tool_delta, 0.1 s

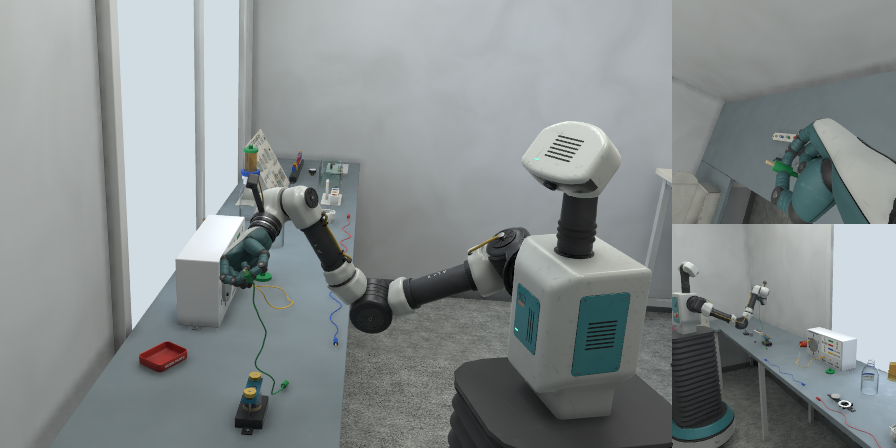R -136 515 1172, 34 28 -90, -88 44 -20, 1, tips 18 35 106, 19 56 108, 7 46 62, -10 43 56, -22 42 50. Base. Camera 896, 2 32 95, 100 -5 0

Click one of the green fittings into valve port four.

R556500520506512501499t501515492i503485490m500500500r500500500l500500500 B500500500
